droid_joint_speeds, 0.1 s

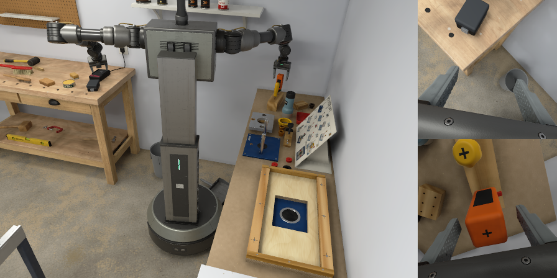R joints 91 55 -119 55 -65 15 116, 536 -621 200, 3 -2 -100, 37 93 -1, 80. L joints 71 109 -95 128 -37 -29 -58, 332 604 274, 52 21 -82, 43 -90 4, 80. Torso joints 931. Base. Camera -1551 -258 1064, 82 5 -56, 8 -100 2

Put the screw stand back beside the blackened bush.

[0.49, 0.12, -0.04, 0.27, -0.41, -0.05, 0.02, 0.27, 0.00, 0.00, 0.02, 0.01, -0.02, 0.00, 0.01, 0.28, -0.003, 0.000, 0.000, 0.00]
